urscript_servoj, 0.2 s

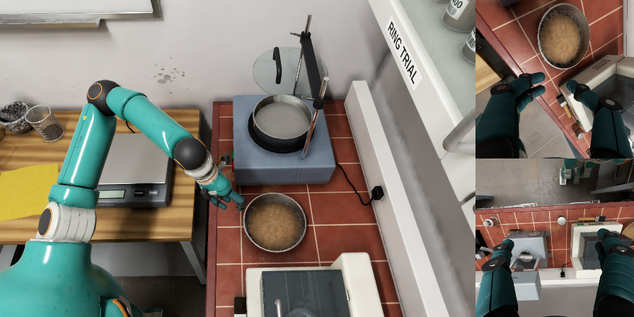R joints 168 1 120 77 41 115 47, 363 -242 470, 0 0 -100, 0 100 0, 126, tips 0 -75 146, 12 74 147, -12 74 147. L joints 139 101 -110 123 -76 72 18, 424 311 219, 36 -10 -93, 81 -46 36, 33, tips 0 27 144, 12 -23 145, -12 -23 145. Torso joints 472. Camera 441 -52 998, 0 55 -84, 100 -2 -1
servoj([2.9258, 0.0174, 2.0875, 1.3464, 0.7187, 2.0090, 0.8181]) # right
rq_move(0) # right
set_thumb([0.000, -0.075, 0.146]) # right
set_index([0.012, 0.074, 0.147]) # right
set_middle([-0.012, 0.074, 0.147]) # right
servoj([2.4189, 1.7609, -1.9226, 2.1465, -1.3258, 1.2533, 0.3064]) # left
rq_move(188) # left
set_thumb([0.000, 0.027, 0.144]) # left
set_index([0.012, -0.023, 0.145]) # left
set_middle([-0.012, -0.023, 0.145]) # left
set_torso([0.472])

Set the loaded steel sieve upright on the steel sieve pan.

servoj([2.3353, 1.7864, -1.9562, 2.2023, -1.4712, 1.1353, 0.4975]) # left
rq_move(186) # left
set_thumb([0.000, 0.029, 0.145]) # left
set_index([0.012, -0.028, 0.146]) # left
set_middle([-0.012, -0.028, 0.146]) # left
